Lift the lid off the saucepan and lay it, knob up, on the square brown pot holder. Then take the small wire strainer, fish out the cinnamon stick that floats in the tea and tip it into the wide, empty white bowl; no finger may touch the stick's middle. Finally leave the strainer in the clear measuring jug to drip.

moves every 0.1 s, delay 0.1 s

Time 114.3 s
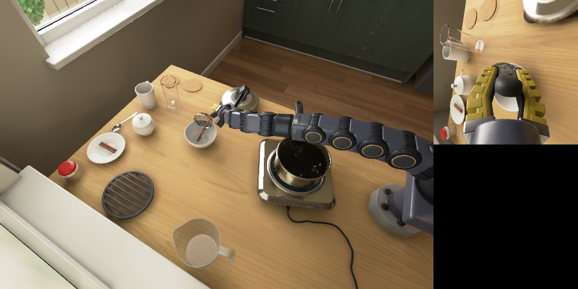C555 R502648385473558577576562480017e556601326

R492500484521497487500e490532472
R492499487518498490500
R495501491513498492500
R496500494508498495500
R499501498
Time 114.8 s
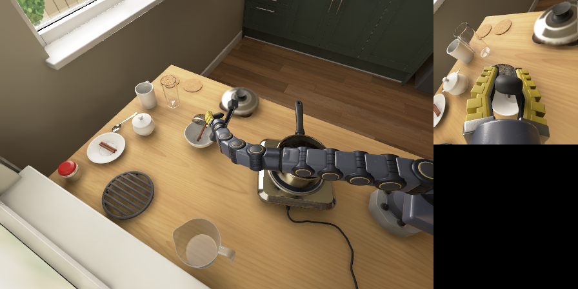C555 R498648379477538590586551500017e553615316

R500501499501500500500
hold
hold
hold
hold
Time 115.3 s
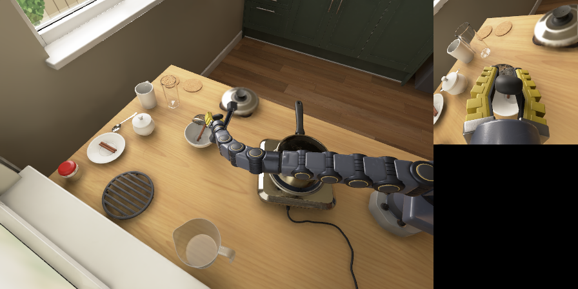C555 R498648379477537590586551501017e553616316

hold
hold
hold
hold
hold
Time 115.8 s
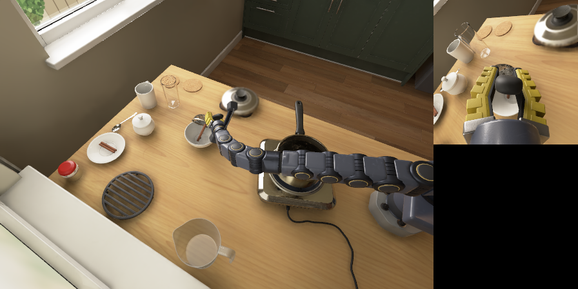C555 R498648379477537590586551501017e553616316

hold
hold
hold
hold
hold
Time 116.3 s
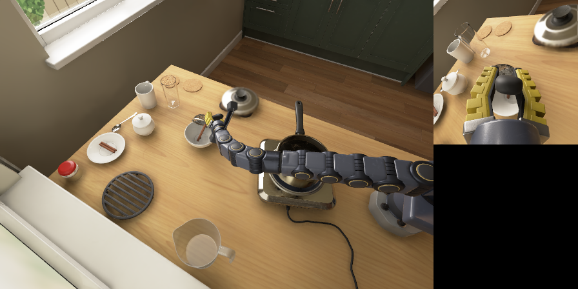C555 R498648379477537590586551501017e553616316

hold
hold
hold
hold
hold
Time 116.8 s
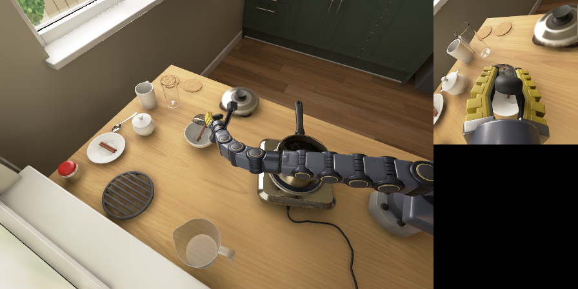C555 R498648379477537590586551501017e553616316

hold
hold
hold
hold
hold
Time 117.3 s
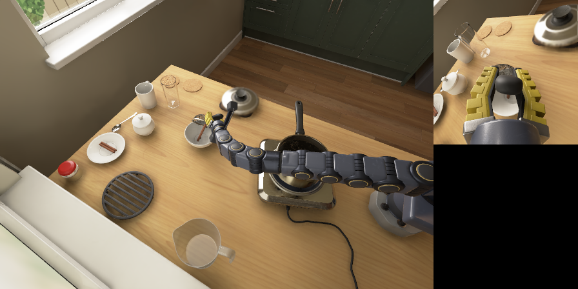C555 R498648379477537590586551501017e553616316

hold
hold
hold
hold
hold
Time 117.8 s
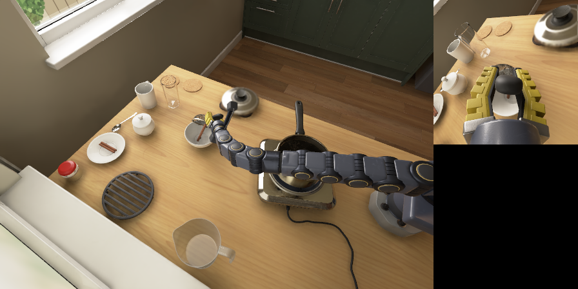C555 R498648379477537590586551501017e553616316

hold
hold
hold
hold
hold
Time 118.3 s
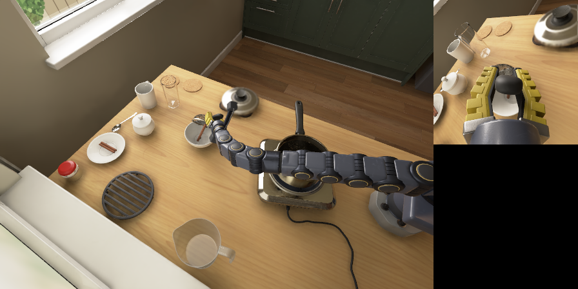C555 R498648379477537590586551501017e553616316

hold
hold
hold
hold
hold
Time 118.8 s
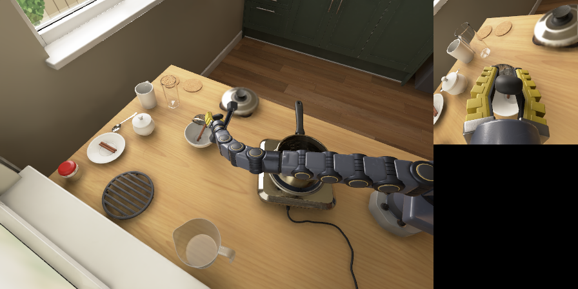C555 R498648379477537590586551501017e553616316

hold
hold
hold
hold
hold
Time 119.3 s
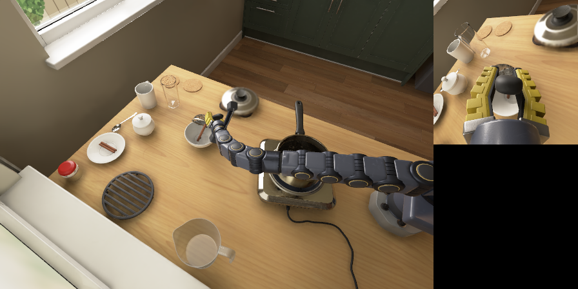C555 R498648379477537590586551501017e553616316

hold
hold
hold
hold
hold
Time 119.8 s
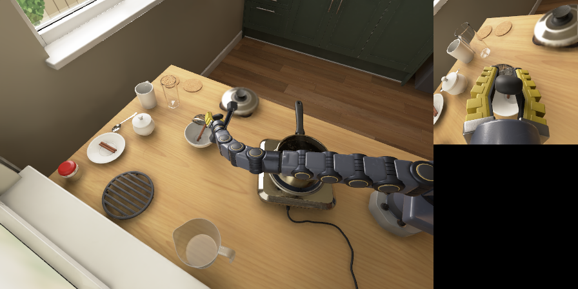C555 R498648379477537590586551501017e553616316

hold
hold
hold
hold
hold
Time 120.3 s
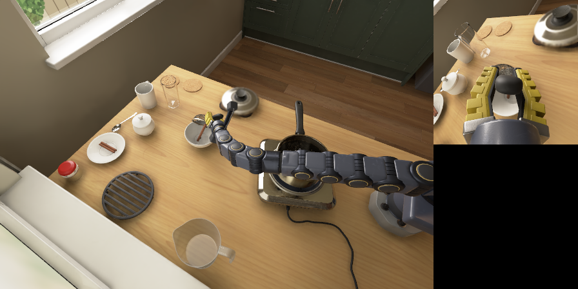C555 R498648379477537590586551501017e553616316

hold
hold
hold
hold
hold
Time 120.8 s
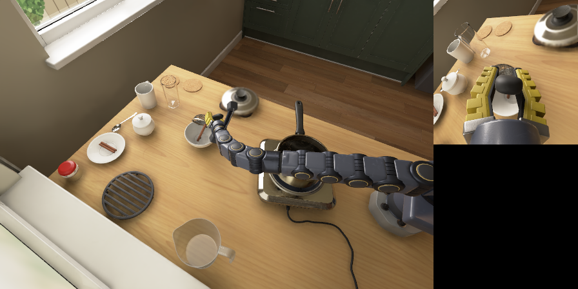C555 R498648379477537590586551501017e553616316

hold
hold
hold
hold
hold
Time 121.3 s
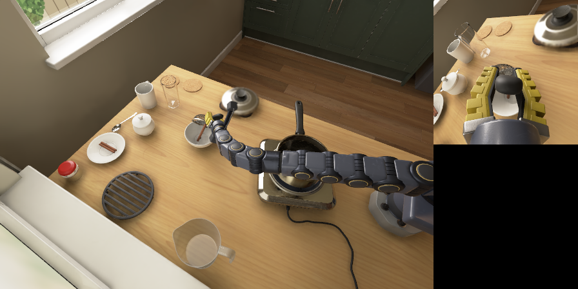C555 R498648379477537590586551501017e553616316

hold
hold
hold
hold
hold
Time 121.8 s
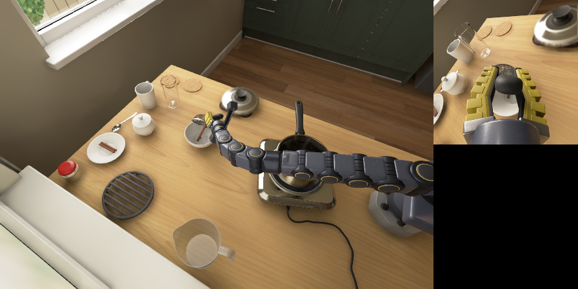C555 R498648379477537590586551501017e553616316

hold
hold
hold
R501498501
R502496502
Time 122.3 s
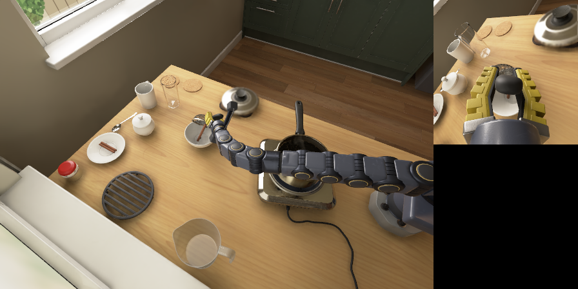C555 R498648379477537590586551501017e553615316

R504494503
R505491504
R505484502500499499500
R505477500500498498500
R503472490500494496500
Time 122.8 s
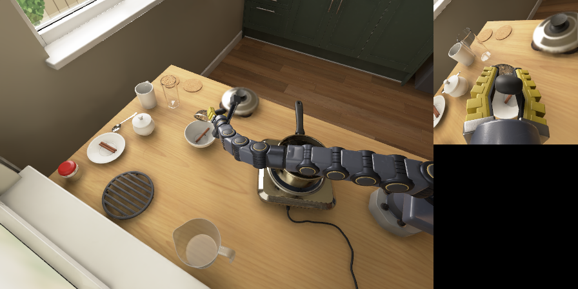C555 R501641380476537590587550502017e555607316

R502469481500490493500e513458493
R498469468499486491500e516453491
R496472459498483489500e518453491
R494476452499481489500e517457491
R493481448499481489500
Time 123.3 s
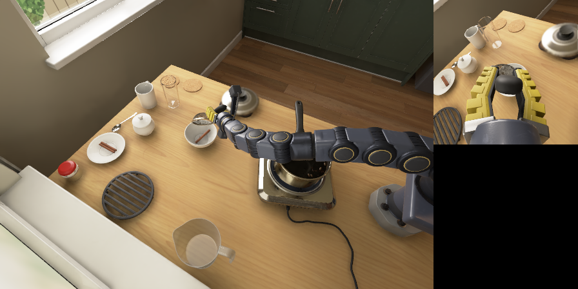C555 R500626362459544580590535526017e564584311

R492485445499481488500
R493487445499481488500
R493488445499481488500
R493491444499482488500
R493490444499482489500
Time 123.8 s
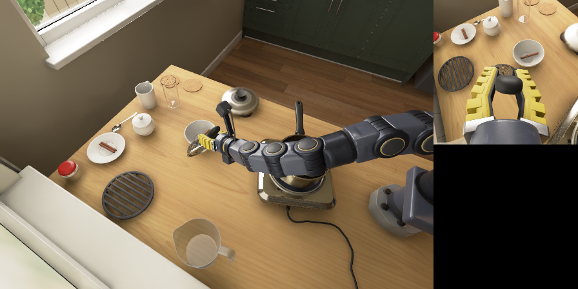C555 R496619332445555562581517557017e568570302

R493491444499482489500
R493493443499483489500
R493495442499483490500
R493496443499485491500
R494497444499486492500
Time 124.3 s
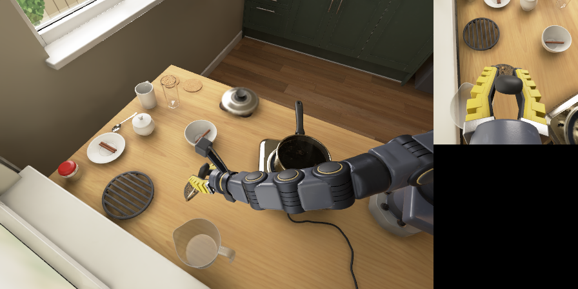C555 R493615301440567543561505579017e569567287

R495501449500488493500
R496502457500491495500
R497501468500494497500
R498503479500496498500
R499501490
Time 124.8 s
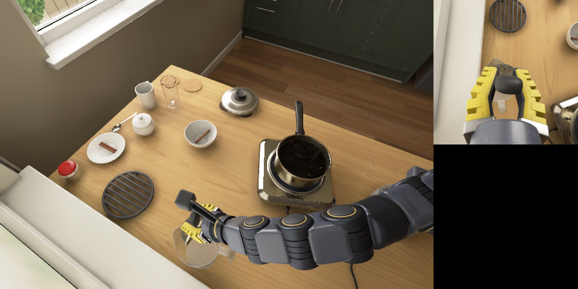C555 R491616280440573533549500587017e568572275

hold
hold
hold
hold
R500499501
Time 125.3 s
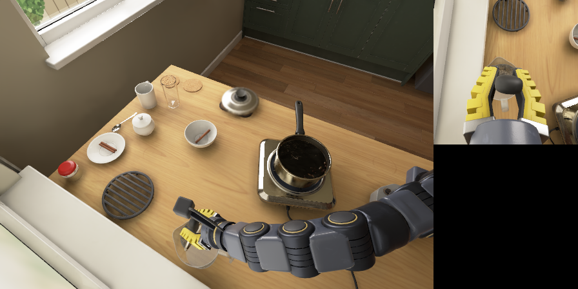C555 R491616279440573533548500588017e568572275

hold
hold
hold
hold
hold
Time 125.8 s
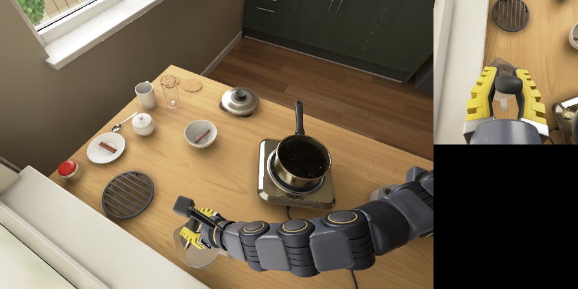C555 R491616280440573533548500588017e568572275

hold
hold
hold
hold
hold
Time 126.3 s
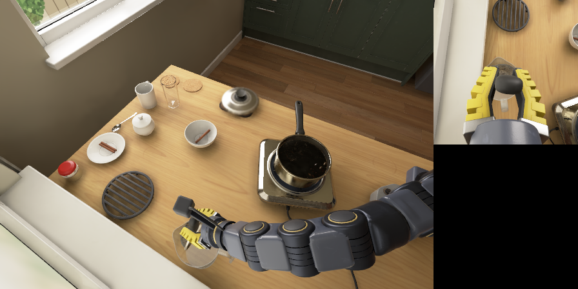C555 R491616280440573533548500588017e568572275

hold
hold
hold
hold
hold
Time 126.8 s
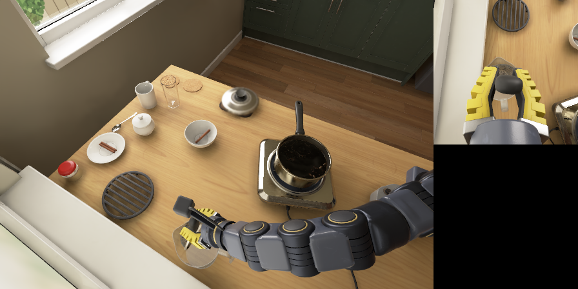C555 R491616280440573533548500587017e568572275

hold
hold
hold
hold
hold
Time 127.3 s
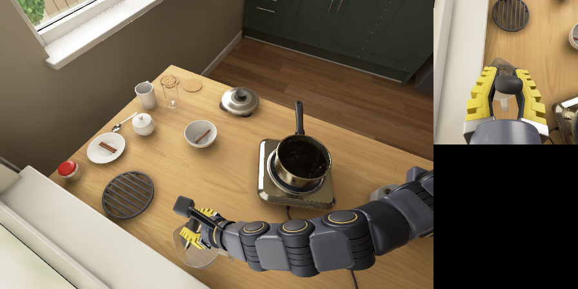C555 R491616280440573533548500588017e568572275

hold
hold
hold
hold
hold
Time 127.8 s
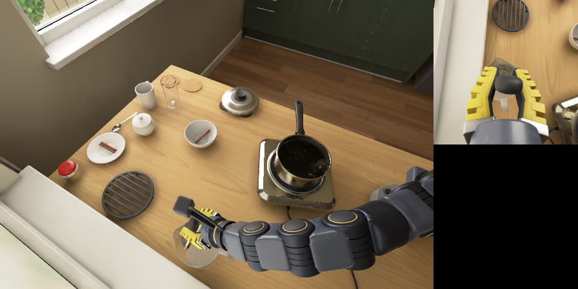C555 R491616280440573533548500588017e568572275

hold
hold
hold
hold
hold
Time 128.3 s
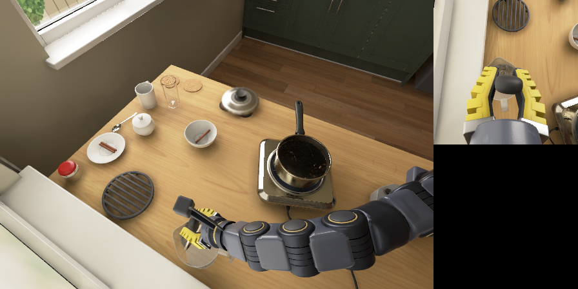C555 R491616280440573533548500588017e568572275

hold
hold
hold
hold
hold
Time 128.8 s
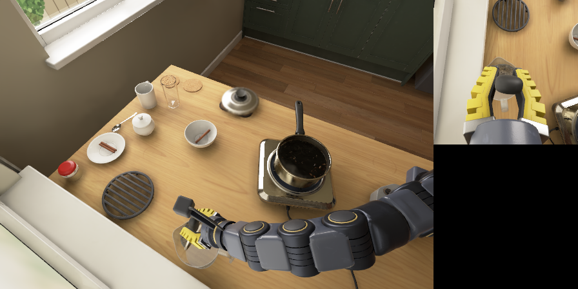C555 R491616280440573533548500588017e568572275

hold
hold
hold
hold
hold
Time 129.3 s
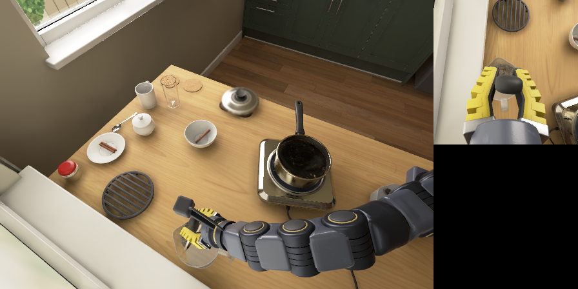C555 R491616280440573533548500587017e568572275

hold
hold
R501505498
R502512496
R503521494
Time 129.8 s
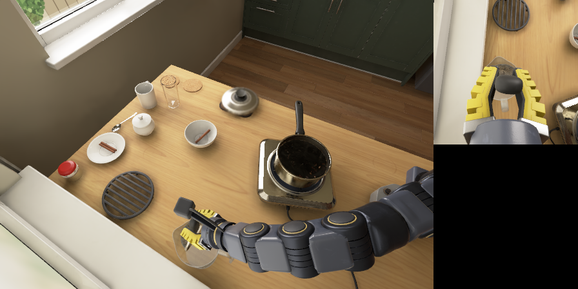C555 R492618279440573533548500587017e568573275

R502529494
R501537496
R501543499
R500543500
R500540499e496528495
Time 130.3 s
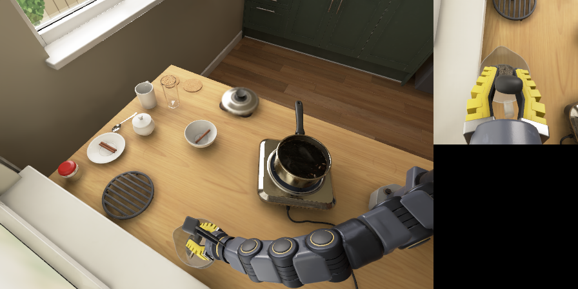C555 R492638278440573533549500587017e566583273

R500534499e498526495
R500528500
R500521501
R500514500
R500508500
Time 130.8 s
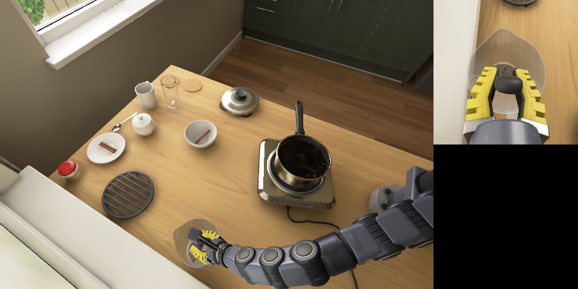C555 R492652277440573533549500587017e565594271

R500505500
hold
hold
R500500500
hold
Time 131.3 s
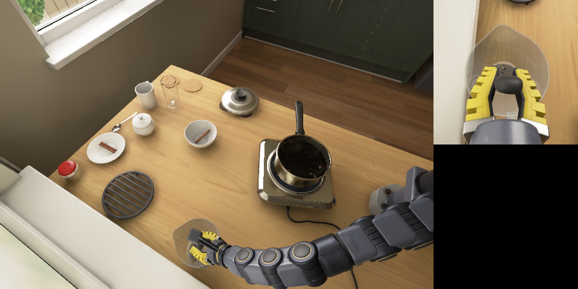C555 R492653277440573533549500587017e565595271

hold
hold
R500500499
hold
hold
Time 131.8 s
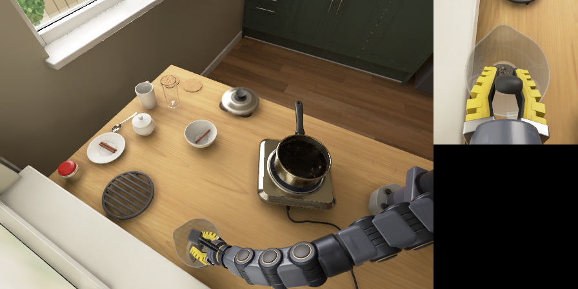C555 R492654277440573533549500587017e565595271

hold
R500500500500500500530
hold
hold
hold
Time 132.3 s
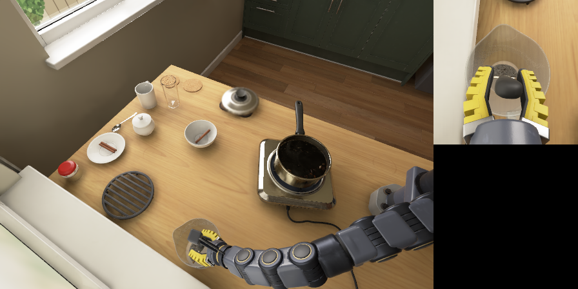C555 R492653277440573533549500587044e565595271

R500499500
R502496499
R504492498
R506485496
R509478494
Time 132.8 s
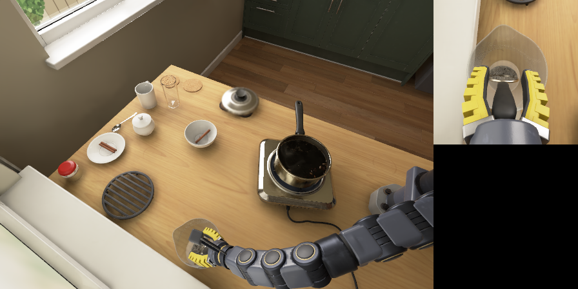C555 R494650276440573533549500587044e566591271

R513471493
R516466492500500499500
R516460491
R517460491
R516463491
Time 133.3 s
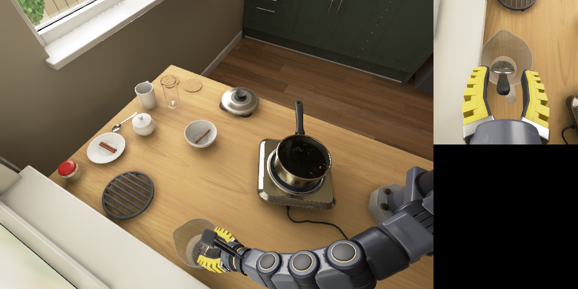C555 R502631272440573533548500588044e573574271

R513468492
R509478495
R506486497
R503493498
hold
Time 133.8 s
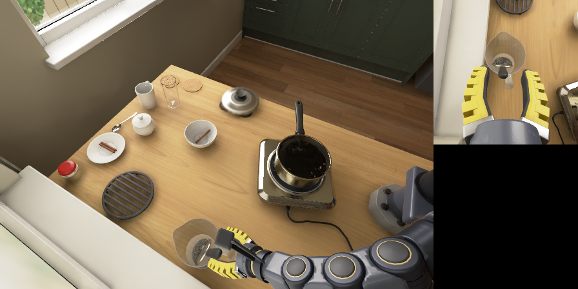C555 R507620269440573533548500588044e578565271

hold
hold
hold
hold
hold
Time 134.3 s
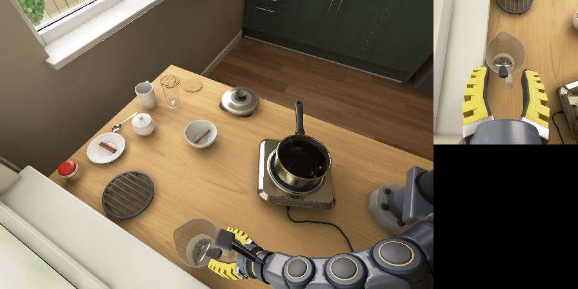C555 R507620269440573533548500588044e578565271

hold
hold
hold
hold
hold
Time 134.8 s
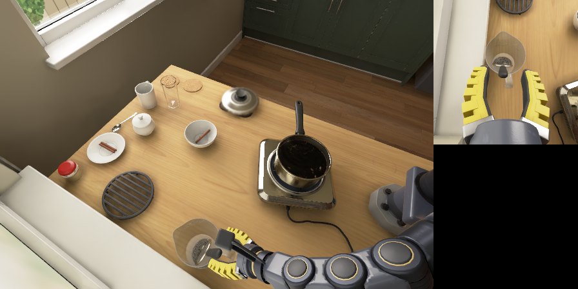C555 R507620269440573533548500588044e578565271

hold
hold
hold
hold
hold
